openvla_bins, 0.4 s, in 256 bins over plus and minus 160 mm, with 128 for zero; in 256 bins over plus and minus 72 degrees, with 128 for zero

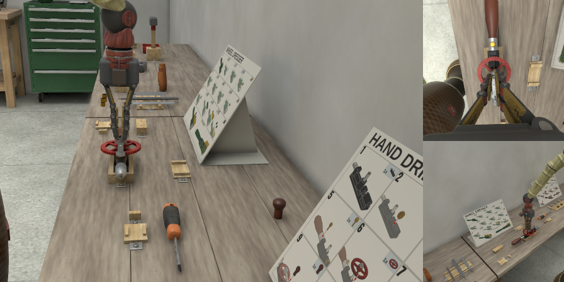R -230 -28 1141, -6 94 34, 98 0 18, 6. Base. Camera 1255, 4 -94 -34

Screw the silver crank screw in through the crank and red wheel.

129 128 129 124 193 151 41 128 128 128
